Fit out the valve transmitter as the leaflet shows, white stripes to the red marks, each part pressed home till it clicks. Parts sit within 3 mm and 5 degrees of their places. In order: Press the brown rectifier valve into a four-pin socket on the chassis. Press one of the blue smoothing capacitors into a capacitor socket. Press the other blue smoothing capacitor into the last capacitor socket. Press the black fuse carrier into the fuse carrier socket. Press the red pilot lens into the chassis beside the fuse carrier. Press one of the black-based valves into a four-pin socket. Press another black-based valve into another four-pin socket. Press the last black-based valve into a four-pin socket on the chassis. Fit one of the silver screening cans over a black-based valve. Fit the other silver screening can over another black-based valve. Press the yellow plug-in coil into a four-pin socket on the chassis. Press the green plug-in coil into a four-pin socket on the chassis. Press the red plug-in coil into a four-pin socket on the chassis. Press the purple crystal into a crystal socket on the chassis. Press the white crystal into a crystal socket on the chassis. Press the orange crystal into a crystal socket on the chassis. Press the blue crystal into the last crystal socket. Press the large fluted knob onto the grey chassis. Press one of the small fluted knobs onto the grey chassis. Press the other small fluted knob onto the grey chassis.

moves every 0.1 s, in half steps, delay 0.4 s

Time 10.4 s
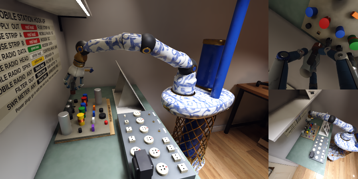C524 R409576429460591511520521404031t500476646i520511646m480512646e513513420

R580494423498502496500e566476453
R580496423499500494500
R580496423
R577496425500500496500
R580498423501500494500
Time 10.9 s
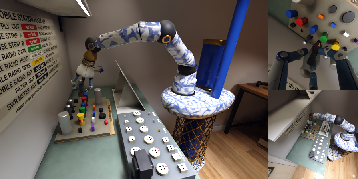C524 R430571409462592511520520404031t500476645i520511646m480512646e532500406

R578496423e562492471
R577496425498500496500e562496471
R580496423498500496500
R577496425498500496500
R577496425498500496500
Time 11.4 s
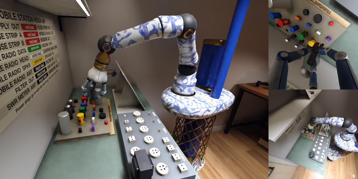C524 R451571389465593510521519404031t500476645i520511646m480512646e549494397

R577498425501500494500
R578500423e547510479
R578506423498500496500e547514479
R577512425498500496500i473487484e543514481
R573522428498500496500e537518480
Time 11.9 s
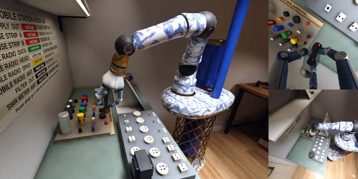C524 R475569367468594510522517404031t500476645i520511646m480512646e568493391

R571534432498500496500e533522480
R559548443e527526479
R545556457498500498500e519528478
R525554475
R511542489
